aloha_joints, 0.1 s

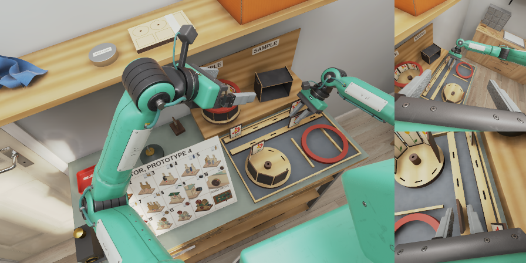R joints 30 44 -34 77 -92 80 -83, 592 -323 85, -2 61 -79, 100 3 0, 26. L joints 61 24 -28 127 -97 89 14, 471 23 555, 21 -80 -56, -95 -30 9, 110. Torso joints 826. Base. Camera 112 181 958, 56 -10 -82, -35 -93 -13
[1.060, 0.426, -0.483, 2.210, -1.687, 1.547, 0.243, 1.00, 0.517, 0.772, -0.590, 1.352, -1.599, 1.390, -1.440, 0.24, 0.826, 0.000, 0.000, 0.000]

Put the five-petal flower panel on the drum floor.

[1.060, 0.426, -0.483, 2.209, -1.686, 1.547, 0.242, 1.00, 0.518, 0.772, -0.590, 1.352, -1.599, 1.390, -1.440, 0.00, 0.826, 0.000, 0.000, 0.000]
